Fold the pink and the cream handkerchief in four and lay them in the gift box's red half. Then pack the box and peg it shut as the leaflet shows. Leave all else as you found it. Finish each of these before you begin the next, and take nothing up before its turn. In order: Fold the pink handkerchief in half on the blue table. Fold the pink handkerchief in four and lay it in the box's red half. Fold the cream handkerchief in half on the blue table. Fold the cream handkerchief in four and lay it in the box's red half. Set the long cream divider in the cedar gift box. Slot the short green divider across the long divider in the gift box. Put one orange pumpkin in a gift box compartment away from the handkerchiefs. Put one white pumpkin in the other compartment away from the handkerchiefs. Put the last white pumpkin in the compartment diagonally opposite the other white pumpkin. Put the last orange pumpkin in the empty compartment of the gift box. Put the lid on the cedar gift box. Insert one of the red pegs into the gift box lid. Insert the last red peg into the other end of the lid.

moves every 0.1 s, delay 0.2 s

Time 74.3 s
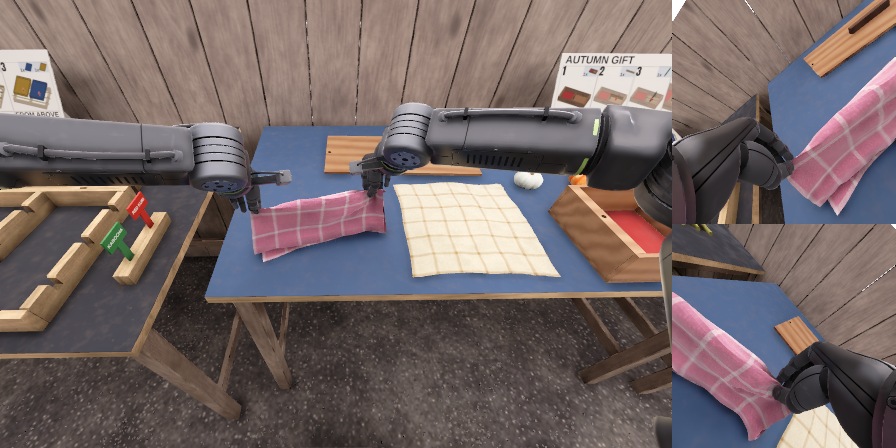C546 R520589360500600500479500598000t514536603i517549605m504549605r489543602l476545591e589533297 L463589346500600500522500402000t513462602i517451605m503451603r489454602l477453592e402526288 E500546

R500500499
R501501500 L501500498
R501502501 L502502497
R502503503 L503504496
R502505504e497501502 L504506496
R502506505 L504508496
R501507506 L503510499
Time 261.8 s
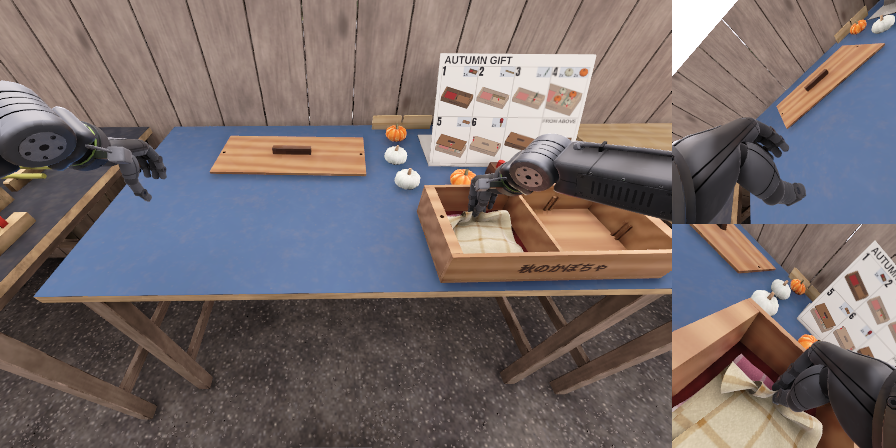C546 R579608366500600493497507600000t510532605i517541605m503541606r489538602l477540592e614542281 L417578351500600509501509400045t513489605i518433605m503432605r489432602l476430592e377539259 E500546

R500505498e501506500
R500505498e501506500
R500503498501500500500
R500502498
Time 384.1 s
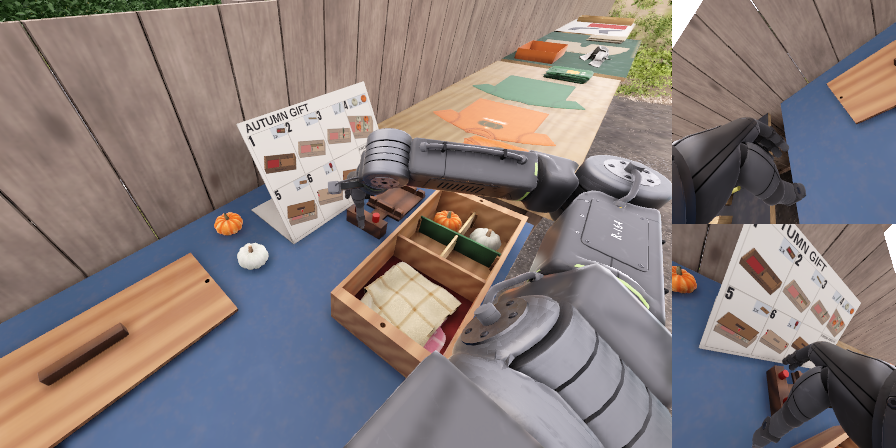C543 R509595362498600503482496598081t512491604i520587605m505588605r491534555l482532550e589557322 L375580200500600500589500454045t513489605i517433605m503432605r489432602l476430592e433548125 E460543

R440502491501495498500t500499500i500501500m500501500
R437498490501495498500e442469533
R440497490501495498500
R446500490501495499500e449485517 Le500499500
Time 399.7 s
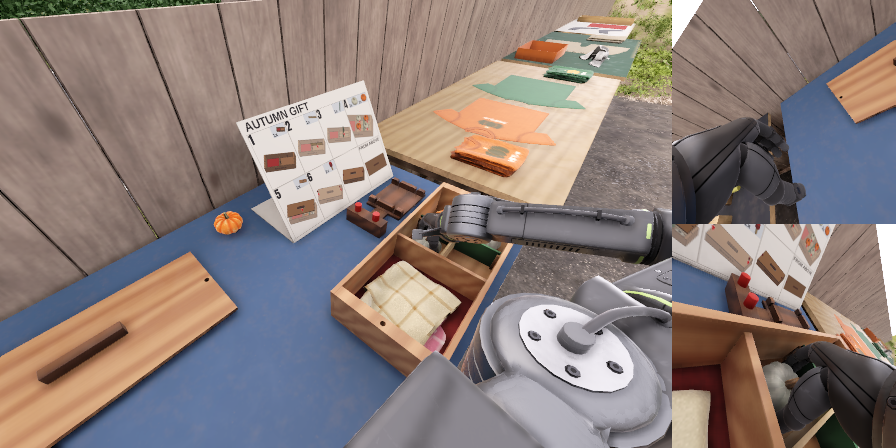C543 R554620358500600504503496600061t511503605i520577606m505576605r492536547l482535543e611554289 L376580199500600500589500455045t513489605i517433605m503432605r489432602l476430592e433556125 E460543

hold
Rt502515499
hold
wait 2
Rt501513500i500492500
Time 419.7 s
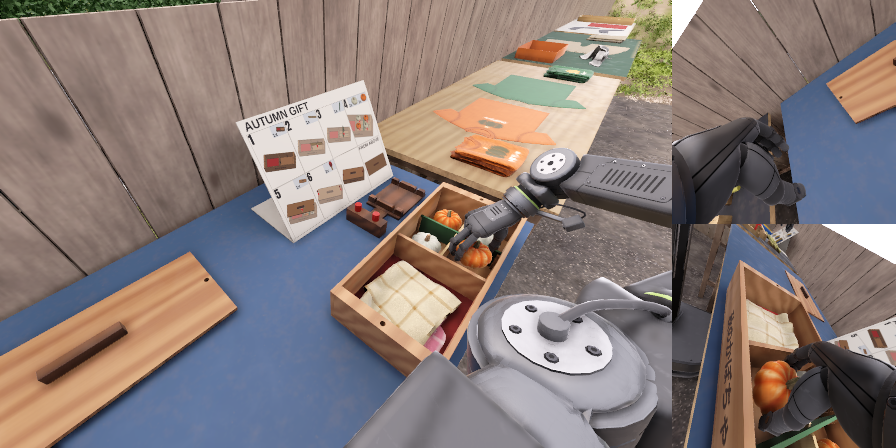C543 R573611343496600500401496485061t513504605i520578606m505577605r492536547l482535543e612544282 L376580199500600500589500455045t513489605i517433605m503432605r489432602l476430592e432556125 E460543

R500507500
R500506500
R499506500
R499506500
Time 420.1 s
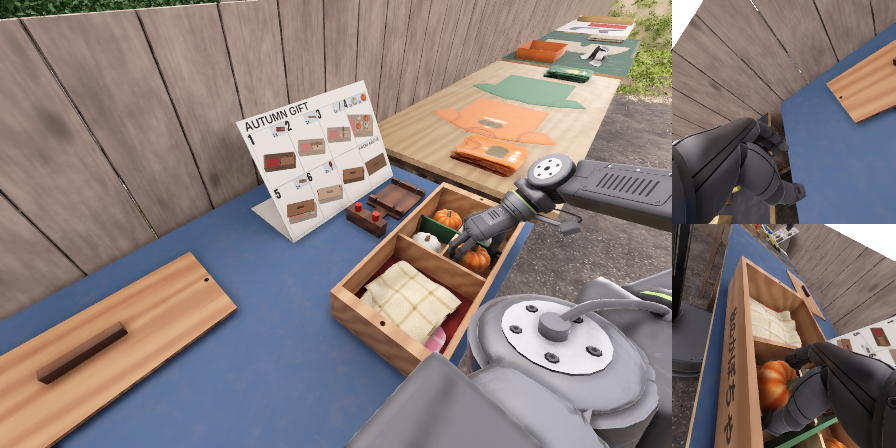C543 R573614343496600500401496485061t513504605i520578606m505577605r492536547l482535543e612545283 L376580199500600500589500455045t513489605i517433605m503432605r489432602l476430592e432556125 E460543

R500507500
R500506500
R500506500
R500506500
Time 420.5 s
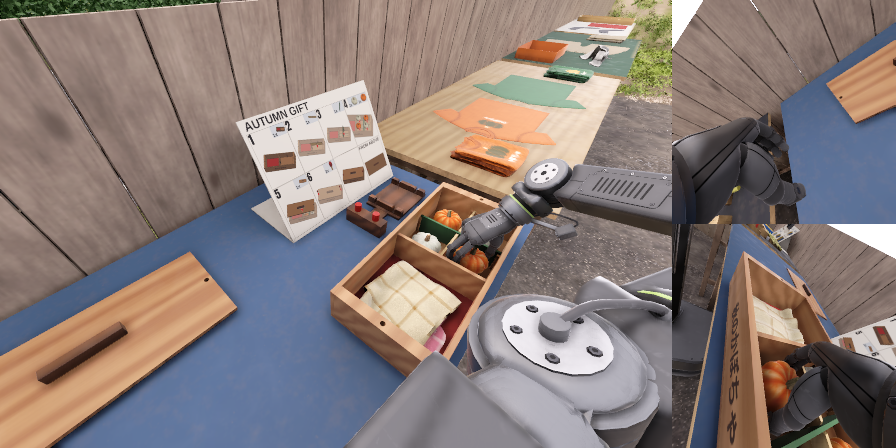C543 R573616343496600500401496485061t513504605i520578606m505577605r492536547l482535543e612546283 L376580199500600500589500455045t513489605i517433605m503432605r489432602l476430592e432556125 E460543

R500506500
R499505499
R499503499
R499502499
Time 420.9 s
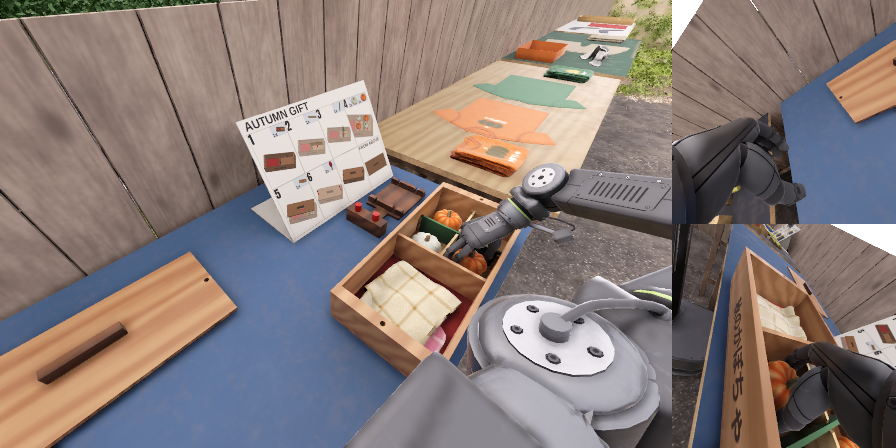C543 R573618343496600500401496485061t513504605i520578606m505577605r492536547l482535543e612546284 L376580199500600500589500455045t513489605i517433605m503432605r489432602l476430592e432556125 E460543

R500502500
R500503500
hold
R500502500
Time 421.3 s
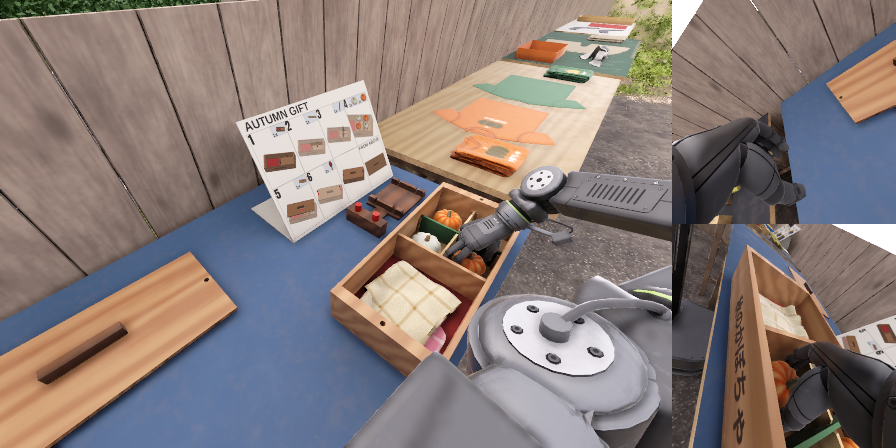C543 R573619343496600500401496485061t513504605i520578606m505577605r492536547l482535543e611546284 L376580199500600500589500455045t513489605i517433605m503432605r489432602l476430592e432556125 E460543

R500502500
R500502500
R499503500
Ri499492500
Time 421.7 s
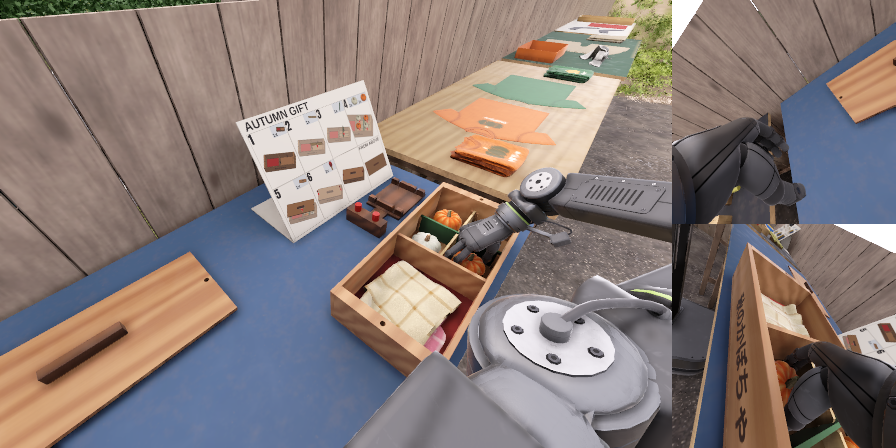C543 R573620343496600500401496485061t513504605i520578606m505577605r492536547l482535543e611547285 L375580199500600500589500455045t513489605i517433605m503432605r489432602l476430592e432555125 E460543

R500500500t500515499i499490500m501492499
R500499500
hold
hold
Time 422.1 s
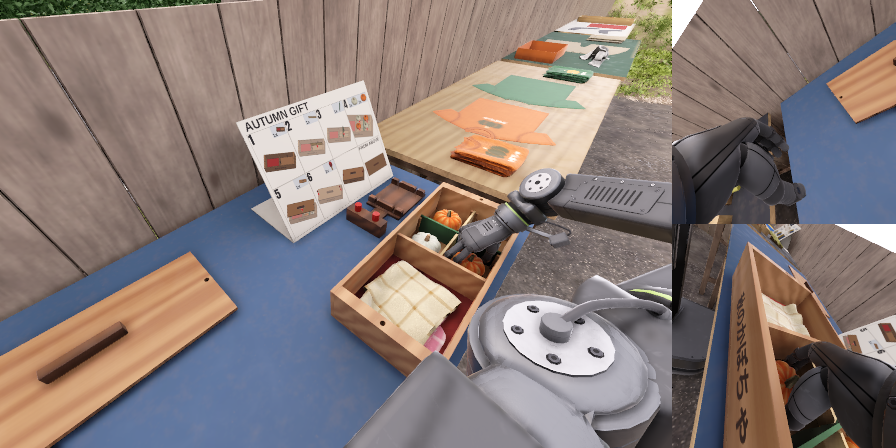C543 R573620343496600500401496485061t513503605i520577605m506576604r492536547l482535543e612547285 L376580199500600500589500455045t513489605i517433605m503432605r489432602l476430592e432556125 E460543

Rt501517500m500494500
hold
Rt501514500i499493501
Rt500506500i499497500m500497500
Rt500499500i500500499m501500500
Rt500499500i500501500m500501500
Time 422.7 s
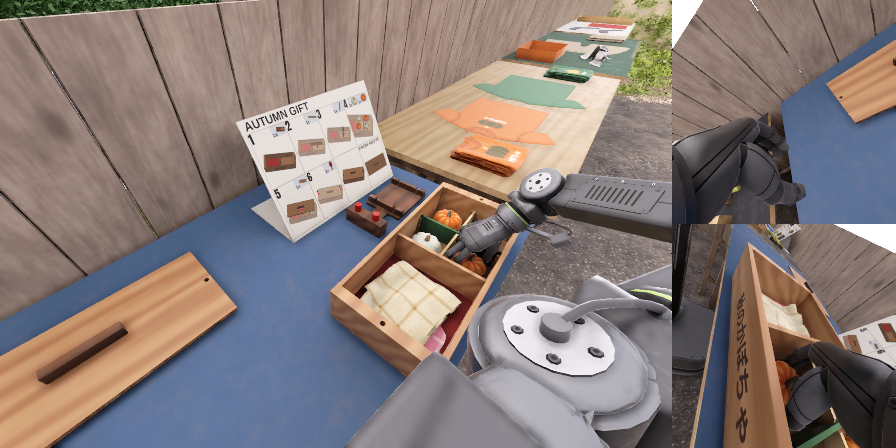C543 R573620343496600500401496485061t513503605i520577606m506577605r492536547l482535543e611547285 L376580199500600500589500455045t513489605i517433605m503432605r489432602l476430592e432556125 E460543

Rt500498500i500502500m500502500
Rt500498500i500502501m500503500
Rm500502500
Rt500496500i500503500m500504500r500499502l500500501
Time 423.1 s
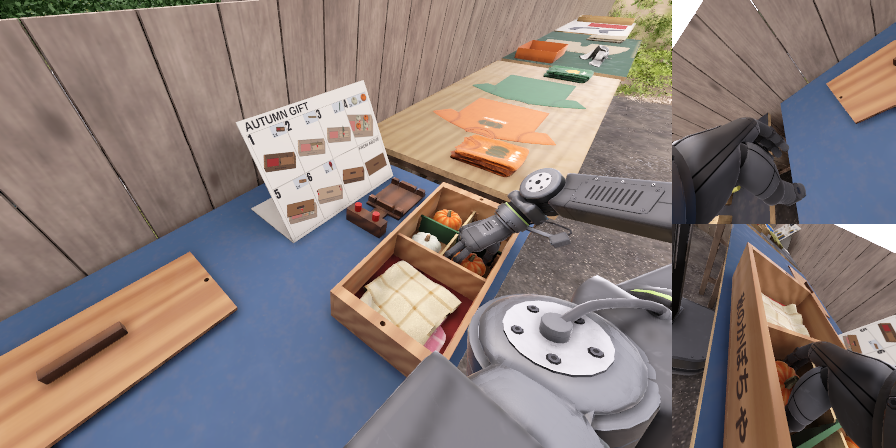C543 R573620343496600500401496485068t512499604i520580606m506580605r492536547l482535543e611547285 L376580199500600500589500455045t513489605i517433605m503432605r489432602l476430592e432556125 E460543

Rr500499503l501498502
Rr500498506l500498504
Rl500499503
Rm500500501l500500502
Rr500500502l500500501
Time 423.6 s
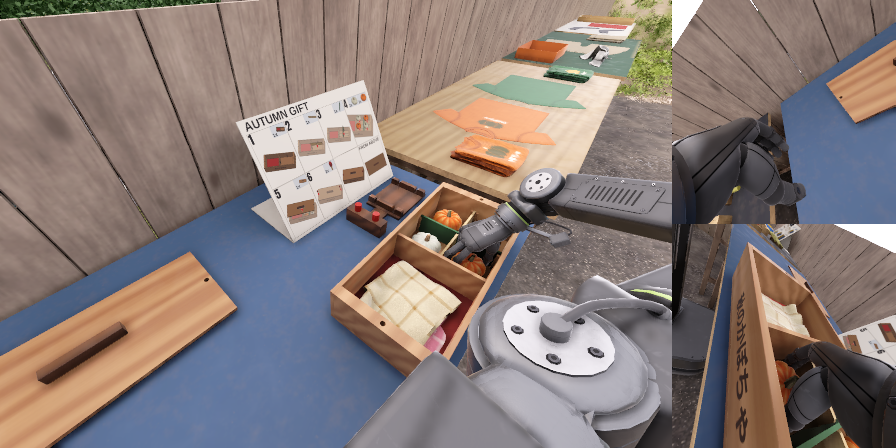C543 R573620343496600500401496485074t512496604i520582605m506583605r492534552l482533547e611547285 L376580199500600500589500455045t513489605i517433605m503432605r489432602l476430592e432556125 E460543

R500499500r500500502l500500501
R500497500l500500501
R500495500r500500502l500500501
R499492500l500500501
R499489500l501500501
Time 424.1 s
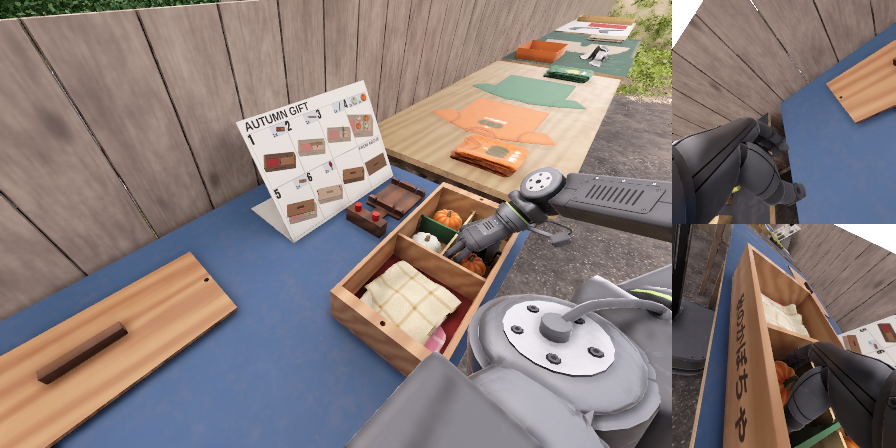C543 R573620343496600500401496485074t512496604i520582605m506582606r492534555l482533548e611546284 L376580199500600500589500455045t513489605i517433605m503432605r489432602l476430592e432556125 E460543

R500485500l501500502
R500481500
R500478500l500500501
R499474500
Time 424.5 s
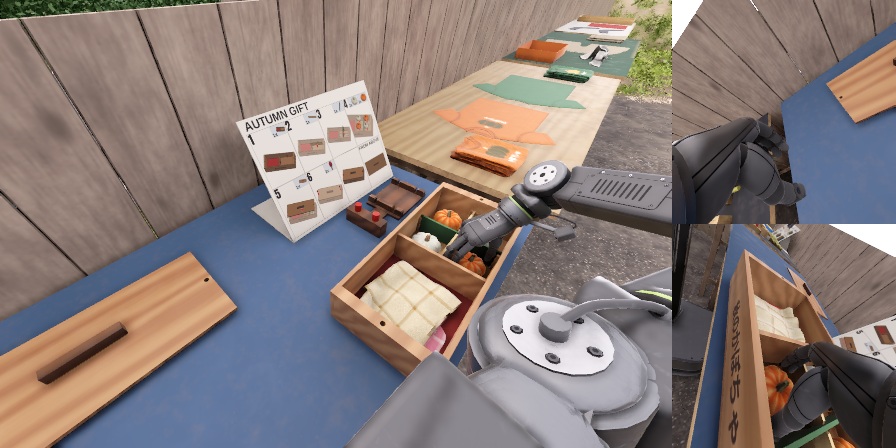C543 R573615343496600500401496485074t512496604i520582605m506582606r492534556l482533550e612545283 L376580199500600500589500455045t513489605i517433605m503432605r489432602l476430592e432556125 E460543

R500471500
R500470499
R500471500
R499475500
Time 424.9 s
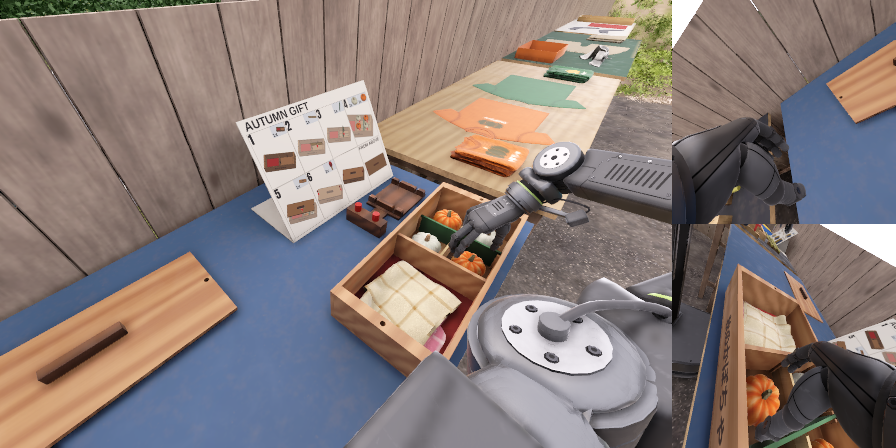C543 R573605343496600500401496485074t512496604i520582605m506582606r492534556l482533550e612543281 L376580199500600500589500455045t513489605i517433605m503432605r489432602l476430592e432555125 E460543

R499480500
R500488500
R500494500
hold
